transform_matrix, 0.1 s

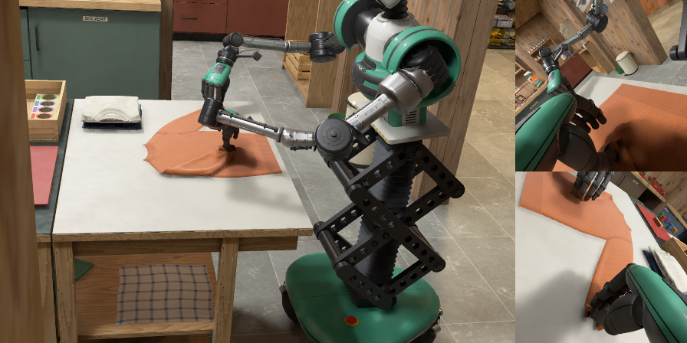R 468 -337 16, 2 3 -100, 62 79 4, 0, tips 15 38 124, 22 50 126, 4 49 125, -12 47 122, -28 49 110. L 484 -28 31, -16 -31 -94, 43 83 -34, 39, tips 15 -19 124, 21 -73 125, 4 -73 125, -13 -73 121, -28 -75 109. Base. Camera 867 1721 855, -23 -86 -46, -97 22 9
right matrix: -0.788 0.616 0.017 0.468 0.616 0.787 0.032 -0.337 0.006 0.036 -0.999 0.016; gripper: 0.000; thumb: 0.015 0.038 0.124; index: 0.022 0.050 0.126; middle: 0.004 0.049 0.125; ring: -0.012 0.047 0.122; little: -0.028 0.049 0.110
left matrix: -0.886 0.434 -0.160 0.484 0.463 0.832 -0.305 -0.028 0.001 -0.345 -0.939 0.031; gripper: 0.039; thumb: 0.015 -0.019 0.124; index: 0.021 -0.073 0.125; middle: 0.004 -0.073 0.125; ring: -0.013 -0.073 0.121; little: -0.028 -0.075 0.109
base: 0.000 0.000 0.000

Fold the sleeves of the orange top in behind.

right matrix: -0.788 0.615 0.015 0.468 0.615 0.788 0.032 -0.337 0.008 0.034 -0.999 0.014; thumb: 0.020 0.070 0.108; index: 0.018 0.030 0.115; middle: 0.005 0.041 0.121
left matrix: -0.886 0.434 -0.161 0.482 0.463 0.832 -0.305 -0.031 0.002 -0.345 -0.938 0.031; gripper: 0.041; thumb: 0.015 -0.018 0.124; index: 0.021 -0.073 0.126
